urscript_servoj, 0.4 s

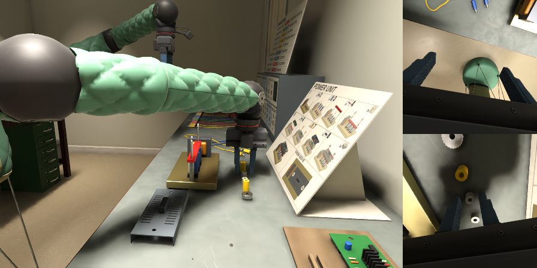R joints 99 16 -103 70 -79 82 -35, 939 19 823, 0 1 -100, 100 -6 0, 30. L joints 132 56 -111 110 116 -96 51, 672 310 1091, 0 1 -100, 0 -100 -1, 110. Torso joints 474. Camera 841 -711 1107, -4 97 -24, 100 4 1
servoj([1.7198, 0.2759, -1.7956, 1.2157, -1.3718, 1.4397, -0.6039]) # right
rq_move(186) # right
servoj([2.3107, 0.9744, -1.9402, 1.9244, 2.0187, -1.6816, 0.8965]) # left
rq_move(1) # left
set_torso([0.474])

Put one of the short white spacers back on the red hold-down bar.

servoj([1.7128, 0.2758, -1.7980, 1.2157, -1.3778, 1.4325, -0.6033]) # right
